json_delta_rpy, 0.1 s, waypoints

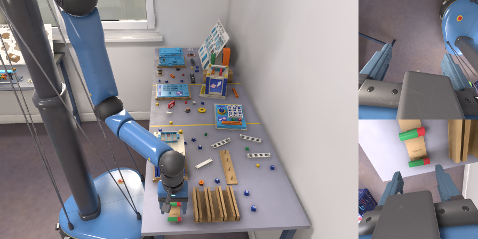R 257 -539 68, 0 0 -100, 95 -30 0, 62. L 80 512 192, 0 0 -100, 0 -100 0, 94. Base. Camera 123 -1045 846, 23 76 -60, 96 -29 0

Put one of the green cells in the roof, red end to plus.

{"right": {"position": {"x": -0.1, "y": -3.1, "z": -1.3}, "rotation": {"roll": -0.1, "pitch": 0.1, "yaw": 0.0}}, "left": {"position": {"x": 0.1, "y": -3.2, "z": 2.1}, "rotation": {"roll": 0.1, "pitch": 0.0, "yaw": 0.0}}, "base": {"forward": -0.6, "left": -1.4, "turn_left": 0.2}}
